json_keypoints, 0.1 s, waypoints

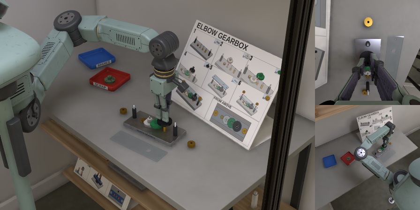R 585 -273 84, 0 0 -100, -100 3 0, 14. Base. Camera -470 -1032 981, 67 50 -55, 59 -81 -2
{"arm": {"points": [584.5, -273.0, 204.4, 601.3, -273.3, 84.4, 567.7, -272.4, 84.4]}, "base": [0.0, 0.0, 0.000]}

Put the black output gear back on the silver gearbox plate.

{"arm": {"points": [583.9, -273.2, 202.6, 597.6, -273.5, 82.7, 570.7, -272.7, 82.6]}, "base": [-0.6, -0.3, 0.000]}
